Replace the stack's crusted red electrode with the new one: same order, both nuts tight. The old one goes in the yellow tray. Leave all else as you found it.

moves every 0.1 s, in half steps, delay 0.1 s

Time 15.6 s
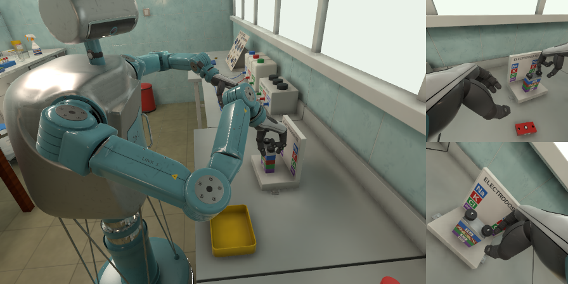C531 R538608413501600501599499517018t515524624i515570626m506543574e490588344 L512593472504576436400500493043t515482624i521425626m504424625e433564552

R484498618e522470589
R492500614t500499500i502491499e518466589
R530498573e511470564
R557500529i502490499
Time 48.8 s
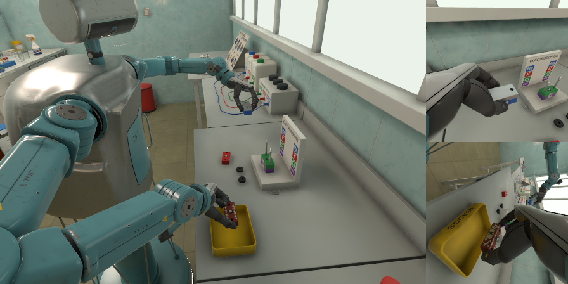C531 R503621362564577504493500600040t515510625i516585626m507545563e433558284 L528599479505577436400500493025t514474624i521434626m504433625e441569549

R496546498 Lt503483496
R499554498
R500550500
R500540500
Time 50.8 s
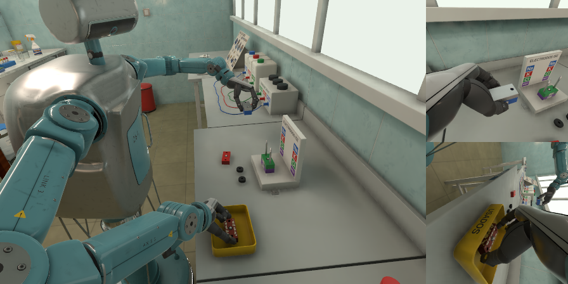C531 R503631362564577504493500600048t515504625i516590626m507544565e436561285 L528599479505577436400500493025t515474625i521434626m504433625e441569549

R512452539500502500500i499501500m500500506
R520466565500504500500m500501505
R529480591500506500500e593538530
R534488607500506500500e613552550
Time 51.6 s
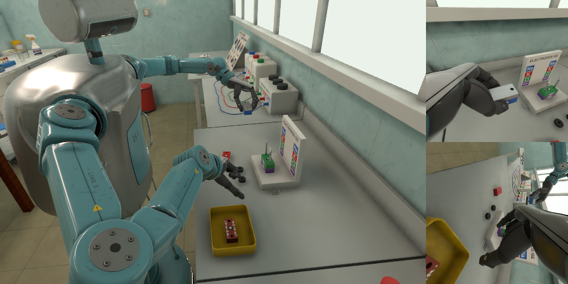C531 R512621392564577500500500600050t515503625i515592626m507544574e465574299 L528599479505577436400500493025t515474625i521434626m504433625e441569549

R502496602502506499500
R481502595502506499500
R465504589500506500500
R457504585500506500500e537534595
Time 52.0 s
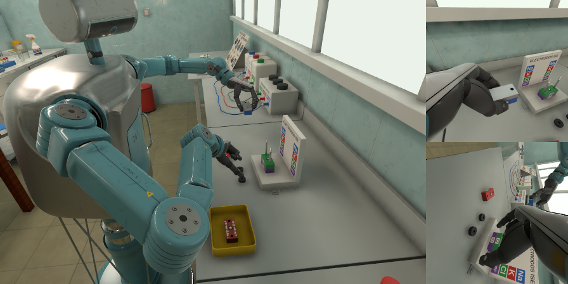C531 R513620414564577497505500600050t515503625i515592626m507544574e480584319 L528599479505577436400500493025t515474625i521434626m504433625e441569549

R455504582
R455504582499504498500
R453504583500506500500
R455504582500506500500
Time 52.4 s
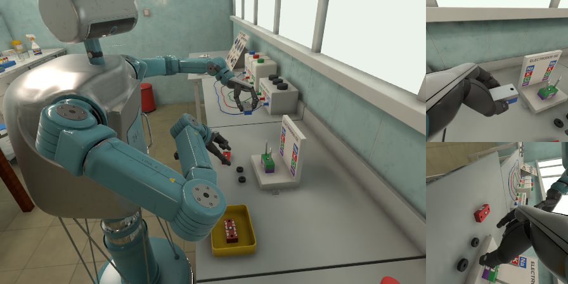C531 R504621431564577494509500600050t515503625i515592626m507544574e486591340 L528599479505577436400500493025t515474625i521434626m504433625e441569549

R459504579500506500500
R465502567
R474502548500502500500
R485502526
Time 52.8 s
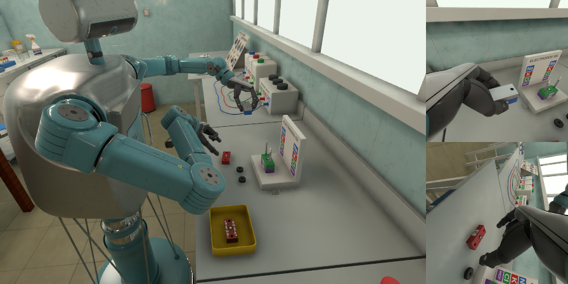C531 R496622448564577491513500599050t515503625i515592626m507544574e486596361 L528599479505577436400500493025t515474625i521434626m504433625e441569549

hold
R498500501
hold
hold
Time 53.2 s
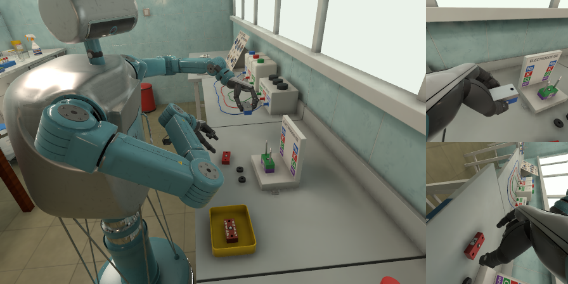C531 R494622451564577491514500599050t515503625i515592626m507544574e486597365 L528599479505577436400500493025t515474625i521434626m504433625e441569549

R506510498t500496500i500503500
R513520498e502500489
R520532497i500503500e501502484
R526540498
R526540498
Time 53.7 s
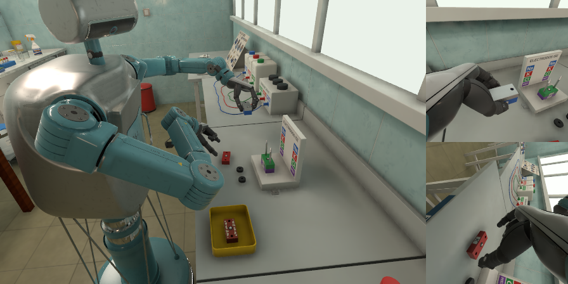C531 R496626451564577491513501599055t515499625i515595626m507544574e486597363 L528599479505577436400500493025t515474625i521434626m504433625e441569549

R525536496
R523532497
R522528496
R518520497
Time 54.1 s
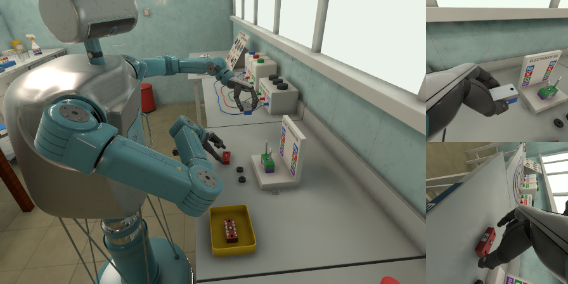C531 R502634450564577491514501599056t515499625i515596626m507544574e484600359 L528599479505577436400500493025t515474625i521434626m504433625e441569549

R512514499
R506508501
hold
hold
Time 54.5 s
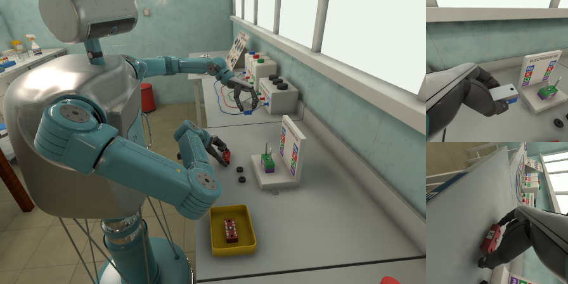C531 R504637450564577491514500599056t515499625i515596626m507544574e484600359 L528599479505577436400500493025t515474625i521434626m504433625e441569549

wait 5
R498498501t500504500i500495500
Rt500510500i500490500
Rt500510500i500489500
Rt500506500i500496500
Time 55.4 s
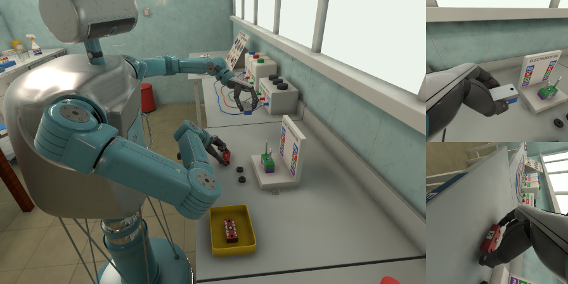C531 R504637450564577491513500599046t515505625i515588626m507544574e484600359 L528599479505577436400500493025t515474625i521434626m504433625e441569549

Rt500503500i501496500
Rt500510500i501490500m500500497
Rt501517499i502482499
Rt501517499i501483499m500500497
R500492500t501519498i501482498m500500497
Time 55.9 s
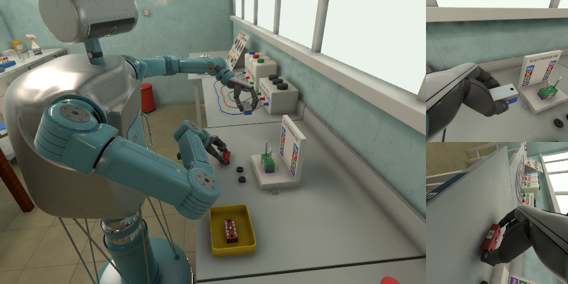C531 R504637450564577491513500599041t515508625i515584626m507544572e484600359 L528599479505577436400500493025t515474625i521434626m504433625e441569549

R502482499i501482498m500500497
R505464496m500500497
R508448491500498500500m500500497
R517436479500494500500e525458473
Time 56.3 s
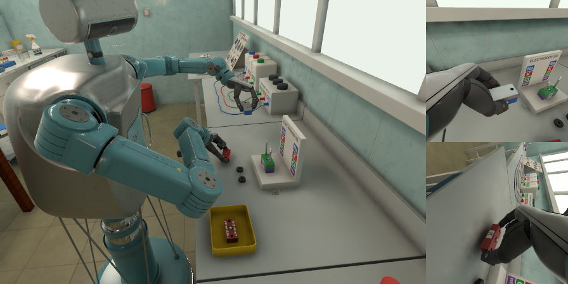C531 R505632449564577491513500599040t515509625i515584626m507544568e486597358 L528599479505577436400500493025t515474625i521434626m504433625e441569549

R531428464500490500500m500500497e529446455
R542422453500486500500e526440438
R547422449500484500500e520438430
R549420445500484500500m500501498
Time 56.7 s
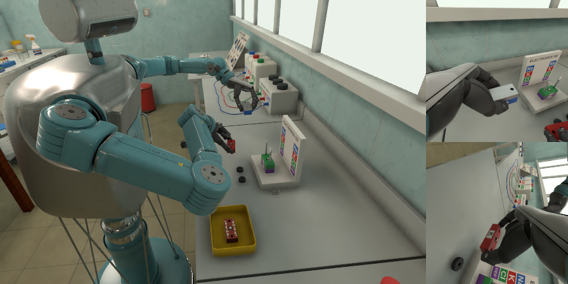C531 R510618443564577496506500600040t515509625i515584626m507544565e490588350 L528599479505577436400500493025t515474625i521434626m504433625e441569549

R550424447500486500500
R551436451500488500500
R553454457500490500500
R556478465
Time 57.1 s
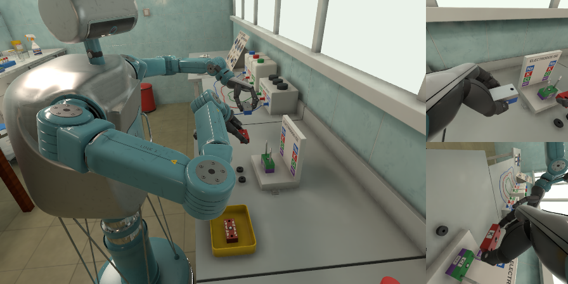C531 R522602431564576503495500600041t515509625i515584626m507545563e492574334 L528599479505577436400500493025t515474625i521434626m504433625e441569549

R559496472
R557508476500500500500 Lt502482495m501504499
R553510480
R541508484
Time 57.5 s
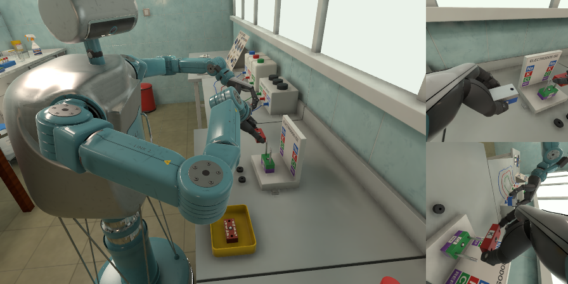C531 R533601426564577504493500600041t515509625i515584626m507545563e491572331 L528599479505577436400500493025t515474625i521434626m504433625e441569549

R527504489
R514502495
hold
hold
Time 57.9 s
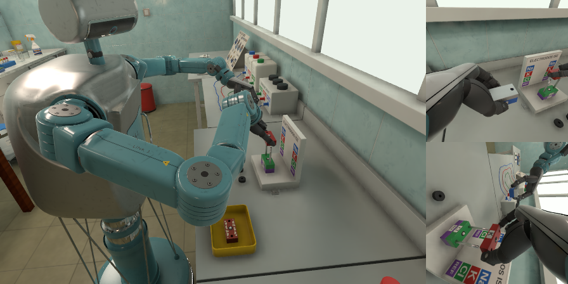C531 R539602424564577504493500600041t515509625i515584626m507545563e490572330 L528599479505577436400500493025t514474624i521434626m505433625e441569549

hold
R498504501
R498508501499498498500
R498510501
R500512500
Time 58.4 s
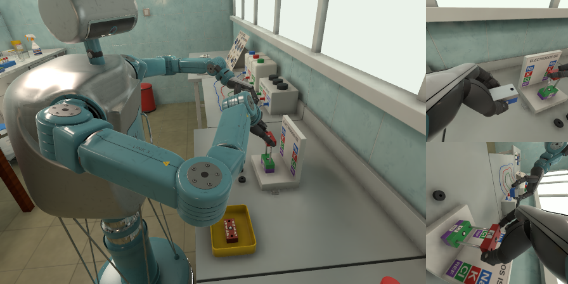C531 R539603424565576504493500600041t515509625i515584626m507545563e490572330 L528599479505577436400500493025t514474624i521434626m505433625e441569549

R500512500
R500512500
R500512500
R500510500
